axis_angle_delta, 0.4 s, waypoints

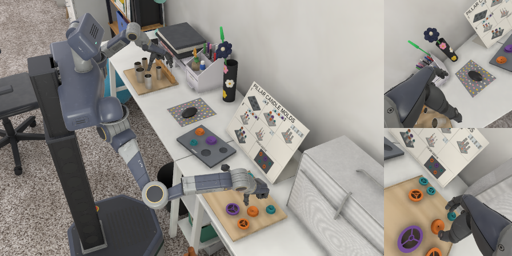R 555 -472 88, 0 1 -100, 94 33 0, 57, tips 15 11 125, 24 83 126, 6 83 125, -10 41 66, -21 39 60. L 416 324 287, 0 0 -100, -100 0 0, 96, tips 15 12 123, 23 -106 124, 6 -106 125, -10 -40 66, -22 -39 60. Base. Camera -19 -1336 1323, 26 72 -65, 94 -35 -1

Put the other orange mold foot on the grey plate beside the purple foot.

right position: 0.0 -1.3 -1.5; rotation: -0.62 0.34 -0.71 0.7; gripper: 5.8; thumb: 0.0 -0.1 0.0; index: 0.0 0.0 0.0; middle: 0.0 0.1 0.0; ring: 0.0 0.0 0.0; little: 0.0 0.0 0.0
left thumb: 0.0 0.0 0.0; index: -0.1 0.0 0.0; middle: 0.0 0.0 0.0; ring: 0.0 0.0 0.1; little: 0.1 0.1 0.0
base: 0.0 0.0 0.0
